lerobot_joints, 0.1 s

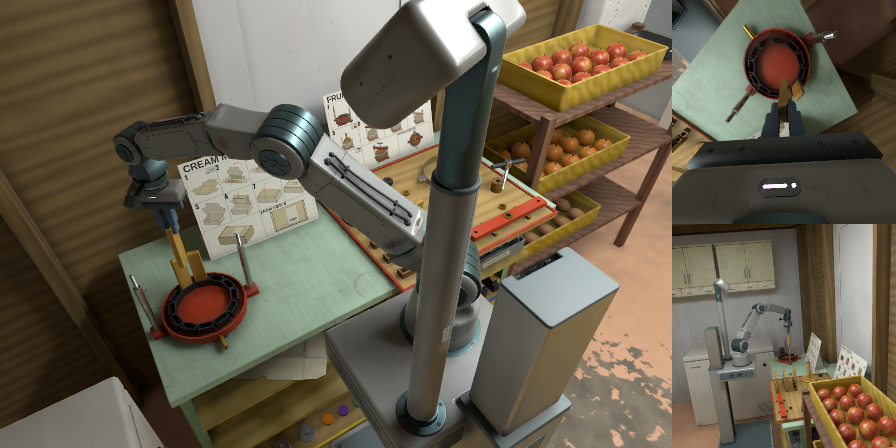R joints -51 42 -17 68 12 72 67, 518 417 288, -1 0 -100, 53 85 -1, 11. Torso joints 561. Base. Camera -379 450 1005, 66 -33 -67, -49 -87 -5
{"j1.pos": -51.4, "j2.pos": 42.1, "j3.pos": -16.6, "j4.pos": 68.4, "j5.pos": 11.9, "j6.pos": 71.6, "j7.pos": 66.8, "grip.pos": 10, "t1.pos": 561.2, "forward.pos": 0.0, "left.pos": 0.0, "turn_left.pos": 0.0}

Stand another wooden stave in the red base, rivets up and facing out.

{"j1.pos": -51.6, "j2.pos": 51.2, "j3.pos": -17.8, "j4.pos": 56.4, "j5.pos": 14.3, "j6.pos": 74.4, "j7.pos": 78.0, "grip.pos": 0, "t1.pos": 561.2, "forward.pos": 0.1, "left.pos": 0.0, "turn_left.pos": 0.0}
